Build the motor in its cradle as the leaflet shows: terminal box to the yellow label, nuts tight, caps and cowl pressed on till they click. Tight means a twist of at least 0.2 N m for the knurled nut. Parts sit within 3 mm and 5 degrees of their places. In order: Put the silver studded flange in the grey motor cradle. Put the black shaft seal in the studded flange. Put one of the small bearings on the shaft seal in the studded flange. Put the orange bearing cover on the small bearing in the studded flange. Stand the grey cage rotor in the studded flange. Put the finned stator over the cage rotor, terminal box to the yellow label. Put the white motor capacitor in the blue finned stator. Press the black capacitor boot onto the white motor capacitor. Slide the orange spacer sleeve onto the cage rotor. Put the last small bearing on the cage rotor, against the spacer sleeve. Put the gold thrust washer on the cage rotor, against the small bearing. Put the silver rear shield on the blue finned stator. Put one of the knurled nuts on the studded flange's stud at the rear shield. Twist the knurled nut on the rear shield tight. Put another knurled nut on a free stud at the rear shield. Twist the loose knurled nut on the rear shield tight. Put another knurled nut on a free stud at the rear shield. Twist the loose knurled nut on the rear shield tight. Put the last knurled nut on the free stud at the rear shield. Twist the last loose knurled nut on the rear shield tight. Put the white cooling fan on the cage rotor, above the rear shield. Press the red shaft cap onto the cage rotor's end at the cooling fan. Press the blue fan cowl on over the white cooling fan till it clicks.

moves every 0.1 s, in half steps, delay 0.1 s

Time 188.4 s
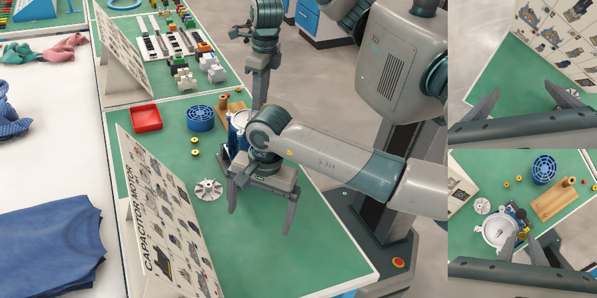C541 R526652474500600500538500593032e524554554 L519671384500600500411500545122e596608347

R501498503500334500500e460564512
R501498503500334500500
R501498503500334500500e468560508
R501500503500334500500
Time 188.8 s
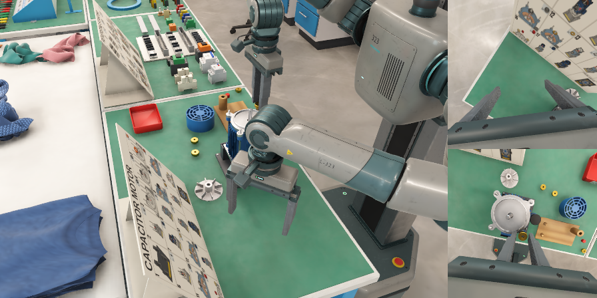C541 R526652474500600500451500587032e518564556 L519671384500600500411500545122e596608347

R501500503500334500500e474554502
R501500503500334500500
R501498503500334500500
R501498503500334500500e477552499
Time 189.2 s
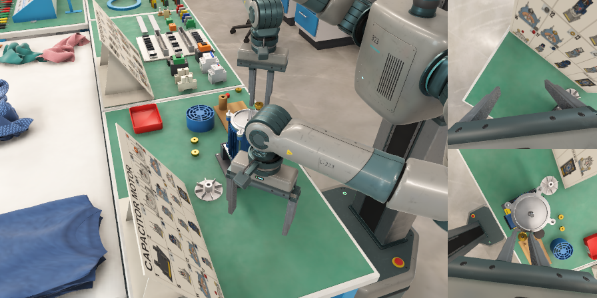C541 R526652474500600500401500516032e513572557 L519671384500600500411500545122e596608347

R501498503500336500500
R501498503499340502500e484542497
R501500503499342502500
R501500503500342500500
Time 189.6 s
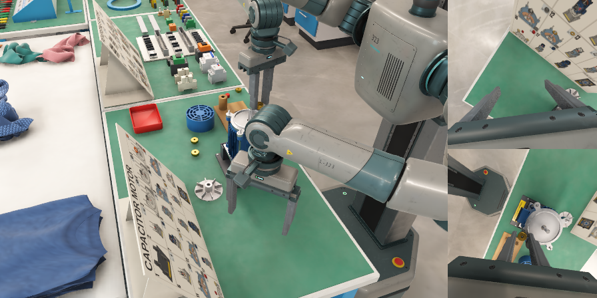C541 R526652474500600500425500434032e510580557 L519671384500600500411500545122e596608347

R501498503500342500500e486542497
R501498503500342500500
R501498503500342500500
R503500503500342500500e489540494
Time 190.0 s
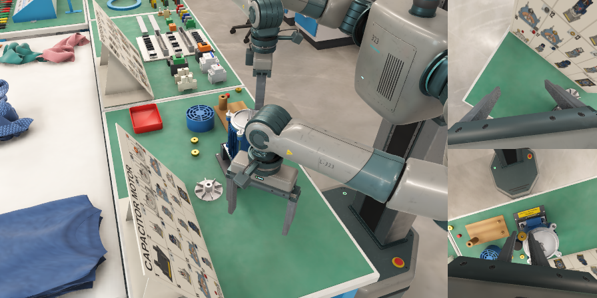C541 R526652474500600500500500400032e508586557 L519671384500600500411500545122e596608347

R501500503500340500500
R501498503500342500500
R501498503500342500500e492536493
R501498503500342500500
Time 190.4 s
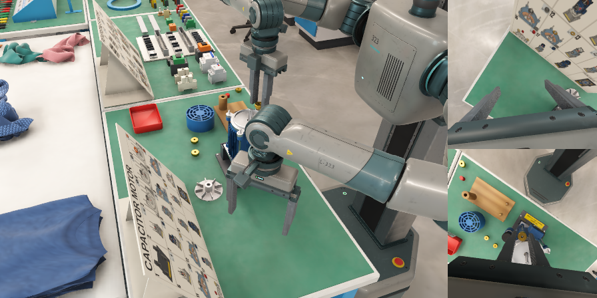C541 R526652474500600500576500435032e507592556 L519671384500600500411500545122e596608347

R501500503500362500500
R503500503500408500500
R502498501500452500500
hold
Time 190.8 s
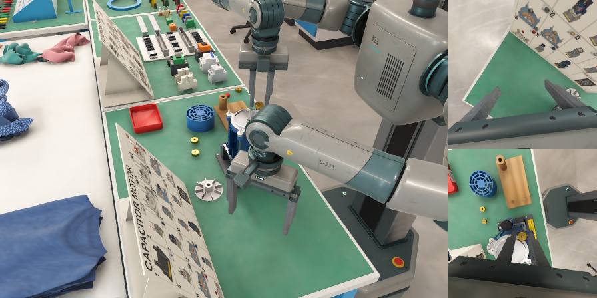C541 R526652474500600500600500497032e506597555 L519671384500600500411500545122e596608347

R501498503
hold
hold
R501498503500548500488e503484505
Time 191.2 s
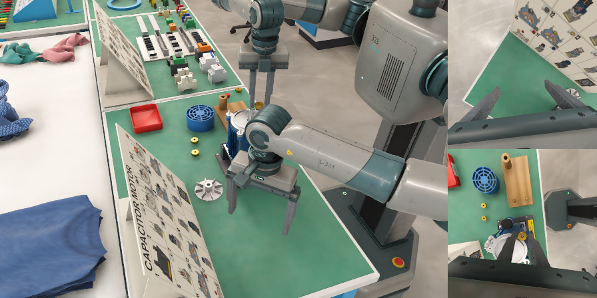C541 R526652474500600500600500501032e505598555 L519671384500600500411500545122e596608347

R501498503500594500500e508462509
R501498503499634502500
R501498503499650502500e510456508
R501498503499656502495
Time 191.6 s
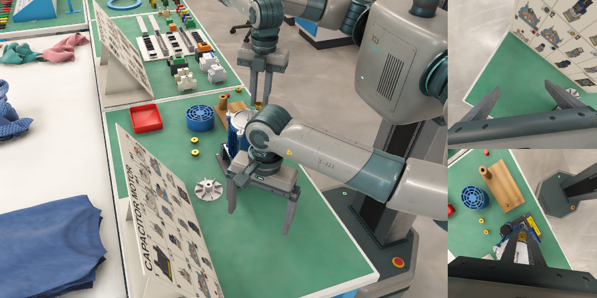C541 R526652474500600500590500455024e506593556 L519671384500600500411500545122e596608347

R503498503500658500500e510460508
R503498503500658500500
R504498501500658500500
R504498501500658500500e512462502
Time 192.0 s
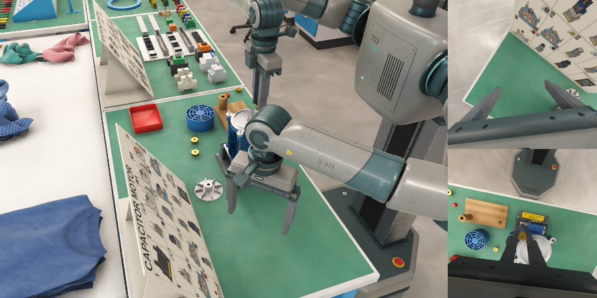C541 R525652474500600500526500403024e508587557 L519671384500600500411500545122e596608347

R504498501500658500500
R504498501500658500500
R504498501500658500500e515460499
R504498501500660500500
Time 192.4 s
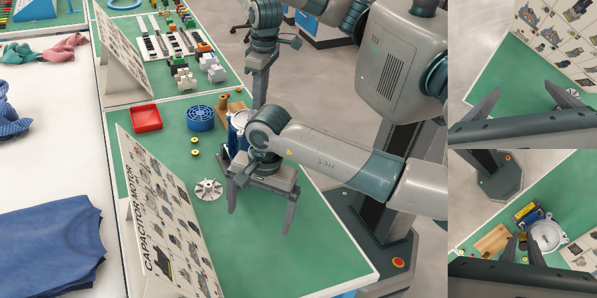C541 R525652474500600500444500417024e510581557 L519671384500600500411500545122e596608347

R504498501500662500500e519452500
R502498501500664500500
R502498501500666500500
R502498501500666500500e523450493
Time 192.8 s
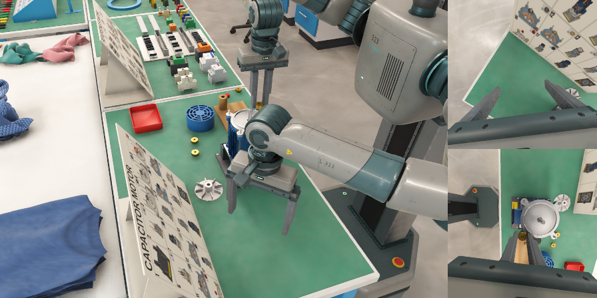C541 R526652474500600500401500489023e513574558 L519670384500600500411500545122e596608347

R502498501500666500500
R502498501500666500500
R502496501500666500500e532444487
R502496501500666500500
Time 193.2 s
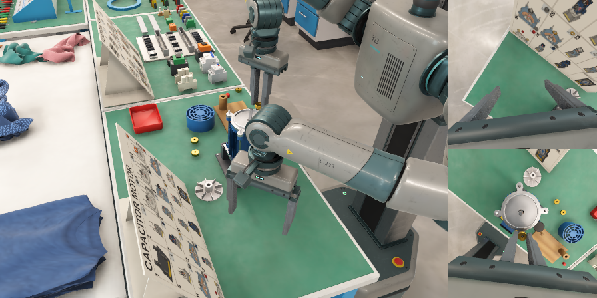C541 R526652474500600500430500571023e517566557 L519671384500600500411500545122e596608347

R502496501499666502500
R502496501499668502500e540438480
R502496501499668502500
R502496501500666500500e550434470
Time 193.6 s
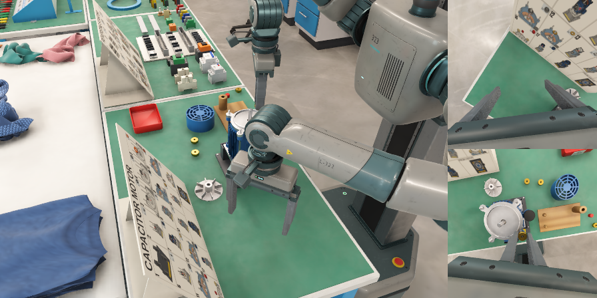C541 R526652474500600500512500599023e522556554 L519671384500600500411500545122e596608347

R501496503500666500500
R501496503500644500500
R501496503500598500500
hold
